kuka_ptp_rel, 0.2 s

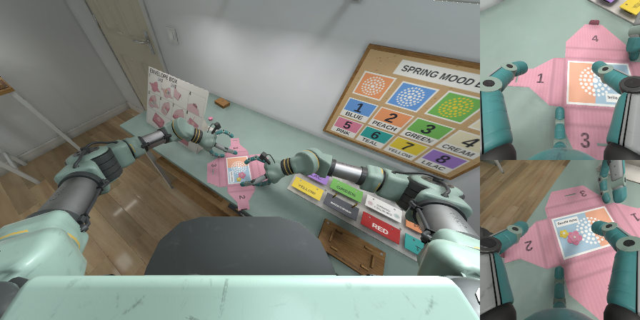R joints 53 45 -79 108 -104 39 -103, 451 -41 59, 14 78 -60, 80 -44 -40, 104, tips 0 -60 147, 52 30 147, -52 29 147. L joints 65 31 -83 67 -71 51 -143, 608 52 59, 14 -78 -60, -80 -45 40, 105, tips 0 60 147, 52 -30 146, -52 -30 146. Torso joints 392. Base. Head 0 52. Camera 101 0 620, 61 0 -79, 0 -100 0

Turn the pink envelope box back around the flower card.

R: PTP_REL {A1 0.40, A2 0.19, A3 0.76, A4 -2.76, A5 4.54, A6 1.10, A7 -5.44}
R: GRIP(107.0)
R: SET_middle({middle_x 0.3, middle_y 1.0, middle_z 0.2})
L: PTP_REL {A1 -0.62, A2 2.86, A3 -0.20, A4 4.36, A5 -0.54, A6 -1.47, A7 1.80}
L: GRIP(108.2)
